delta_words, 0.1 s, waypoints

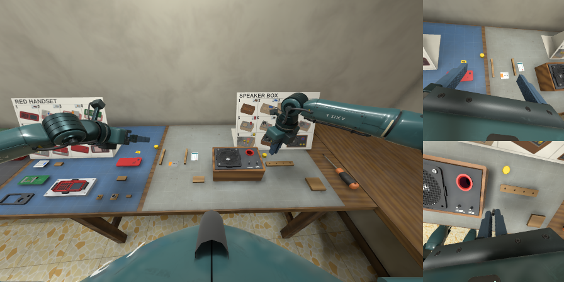R 256 425 396, -1 100 -1, 92 1 40, 8. L -297 351 397, 19 71 68, 97 -3 -25, 110. Base. Head 0 43. Camera 569, 0 68 73, 100 0 0

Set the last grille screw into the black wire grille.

R left 50 up 19 near 15 ccw 7 close 8 L right 0 tipnear 1 B500500500
